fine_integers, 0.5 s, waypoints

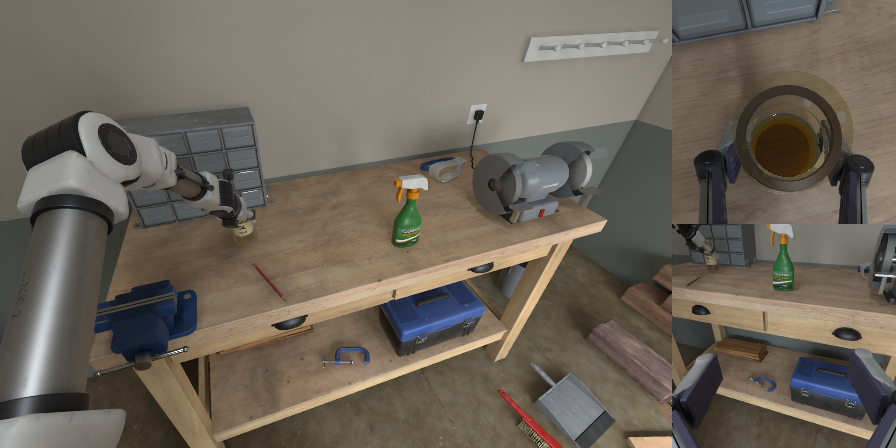R 624 -362 129, 44 89 -7, 90 -44 4, 96. L 691 614 80, 58 34 -74, 50 -86 0, 57. Camera 136 39 617, 72 35 -60, 43 -90 0
62432,-36170,12875,-15930,-10344,-15236,9599,69074,61384,7993,-26763,-7191,-10223,5710

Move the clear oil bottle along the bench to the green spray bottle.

62347,-36221,12876,-15924,-10342,-15253,9598,69015,61274,10634,-26746,-7185,-10250,4279
